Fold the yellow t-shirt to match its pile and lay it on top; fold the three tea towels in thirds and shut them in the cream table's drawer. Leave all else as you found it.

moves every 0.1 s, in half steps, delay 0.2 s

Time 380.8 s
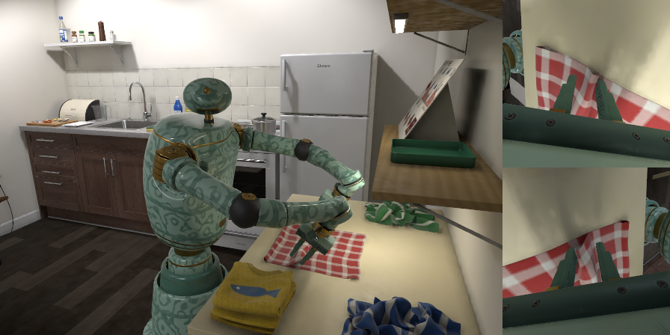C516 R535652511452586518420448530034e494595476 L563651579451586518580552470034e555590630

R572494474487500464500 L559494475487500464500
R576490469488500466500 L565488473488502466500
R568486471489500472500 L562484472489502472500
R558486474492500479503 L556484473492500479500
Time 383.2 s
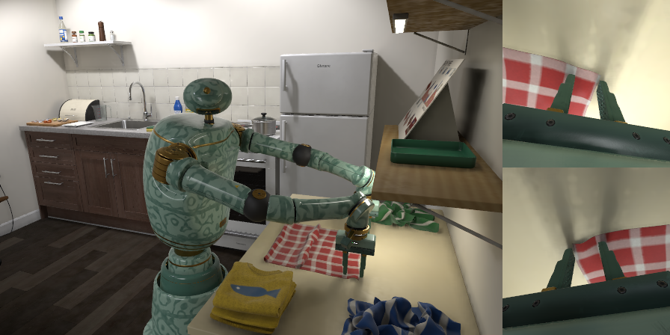C516 R575657494500600500406500535037e502597490 L599657561500600500594500465034e551593614

R500504500500500500497
hold
L500502500
hold
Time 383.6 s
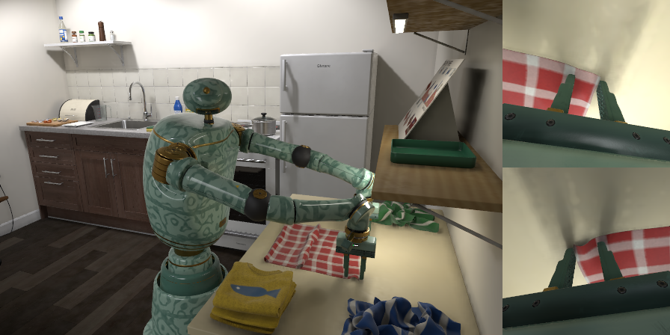C516 R575658494500600500406500535034e503597491 L599657560500600500594500465034e551593614

hold
R496504500500500500496 L498502501500500500496
R494504501500500500490 L495502503500500500490
R492504502 L495502503
R492504502500500500496 L495502503500500500496
R492504502 L493502504
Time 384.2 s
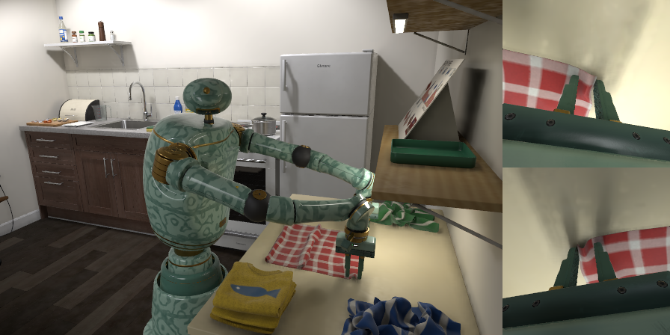C516 R575658494500600500406500535024e502597490 L599657560500600500594500465024e551593615

R492504502500500500494 L493502504500500500494
R492504502 L493502504
R492504502501500502496 L493502504500500500496
R490504503 L493502504
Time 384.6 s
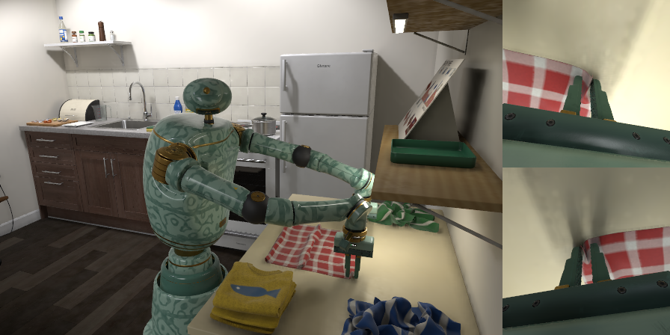C516 R573658494501600500406501535015e501598488 L597657561500600500594500465014e552593617

R490504503500500500497 L495502503500500500497
R492504502 L493502504
R492504502 L493502504
hold
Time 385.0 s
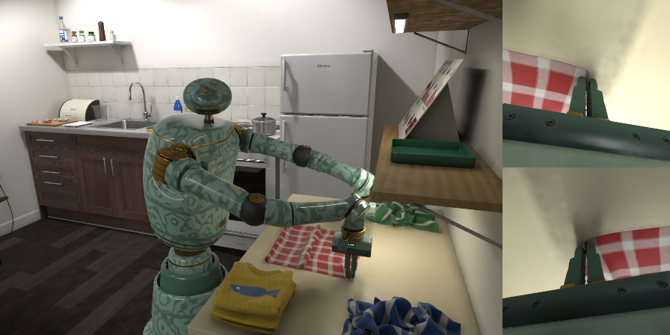C516 R572658495501600500406501535005e500599486 L596657561500600500594500465004e552594619

hold
hold
R498504501499500503495 L500502500500500500495
hold
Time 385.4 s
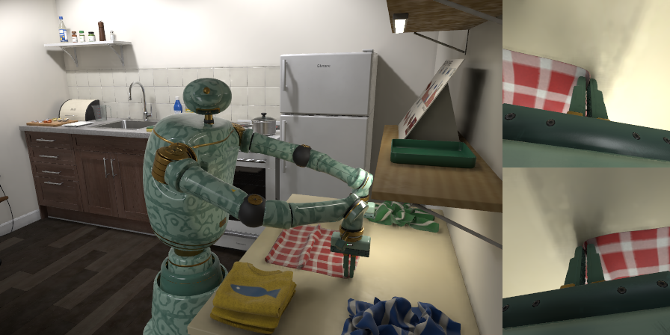C516 R572658495501600500406501535005e499599486 L596657562500600500594499465004e552594620

R498504501500500500500
hold
hold
hold
